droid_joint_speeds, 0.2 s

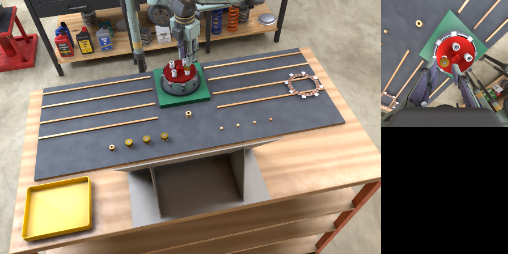R joints -68 105 54 120 57 111 168, 558 29 177, 0 -1 -100, -78 -63 0, 31. Torso joints 564. Base. Camera 1438 -110 926, -60 10 -79, 20 98 -3

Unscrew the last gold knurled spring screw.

[-0.05, 0.03, 0.09, 0.08, 0.05, -0.10, -0.31, 0.74, 0.000, 0.000, 0.000, 0.00]
